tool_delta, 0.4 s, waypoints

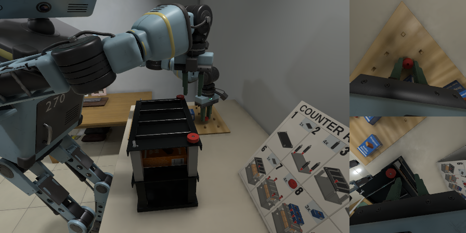R 54 222 568, -1 100 1, 97 1 -25, 35. L 142 444 791, 0 100 0, -81 0 -59, 27. Base. Camera 1307, -1 48 88, 100 2 0

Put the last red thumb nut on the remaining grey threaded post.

R500500500 L491535344500500463473 B500500500
